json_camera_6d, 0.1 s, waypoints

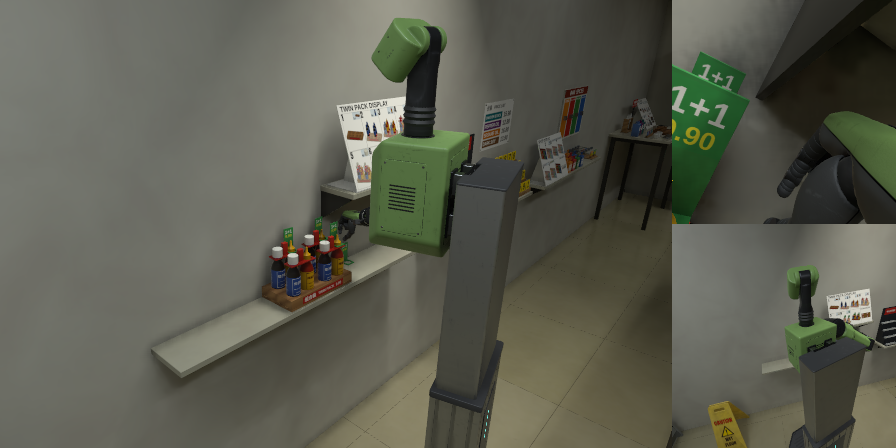R 26 39 1840, -33 74 59, -44 -67 60, 11, tips 16 29 124, 15 65 125, 6 43 74, -10 40 66. Base. Camera 844, 2 -93 -36
{"arm": {"position": [0.026, 0.039, 1.840], "rotation": [-0.836, 0.059, -0.546, -0.439, -0.669, 0.600], "gripper": 0.011, "thumb": [0.016, 0.029, 0.124], "index": [0.015, 0.065, 0.125], "middle": [0.006, 0.043, 0.074], "ring": [-0.010, 0.040, 0.066]}, "base": [0.000, 0.000, 0.000]}

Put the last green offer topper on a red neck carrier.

{"arm": {"position": [0.035, 0.061, 1.900], "rotation": [-0.804, 0.166, -0.570, -0.498, -0.712, 0.495], "gripper": 0.011, "thumb": [0.016, 0.029, 0.124], "index": [0.015, 0.064, 0.125], "middle": [0.006, 0.043, 0.073], "ring": [-0.010, 0.040, 0.065]}, "base": [0.000, 0.000, -0.001]}
